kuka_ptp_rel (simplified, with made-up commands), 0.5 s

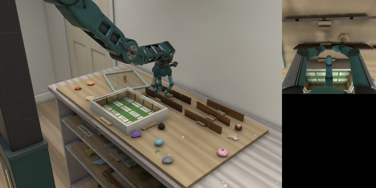R joints -9 38 45 35 -62 117, 603 138 79, 0 0 -100, -49 -87 0, 28, tips 0 -22 153, 19 11 153, -19 11 153. Torso joints 825. Base. Camera -258 -804 694, 55 71 -45, 79 -62 -1

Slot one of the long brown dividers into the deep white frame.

PTP_REL {A1 -0.11, A2 1.78, A3 -7.28, A4 1.88, A5 4.52, A6 -3.66}
GRIP(18.4)
SET_thumb({thumb_x 0.0, thumb_y 2.9, thumb_z 0.5})
SET_index({index_x -2.5, index_y -1.1, index_z -0.1})
SET_middle({middle_x 2.5, middle_y -1.1, middle_z -0.1})
